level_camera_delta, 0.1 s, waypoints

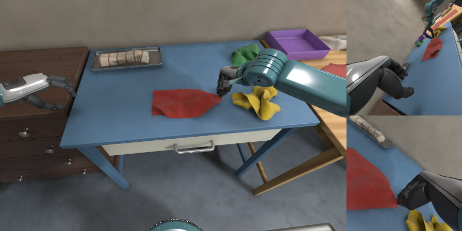R 174 436 422, -11 99 2, -10 -3 99, 0, tips 13 35 124, 21 47 124, 4 46 125. L -322 367 322, 28 91 31, -61 42 -67, 36, tips 15 -21 124, 21 -72 125, 4 -72 125. Base. Head -6 54. Camera 1263, 0 81 58, 100 0 0

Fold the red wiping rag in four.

R512514502500500500501t503515495i499491497m500497498 L501500501500500500499t500500500i500501500m500501500 B500500500 E501500
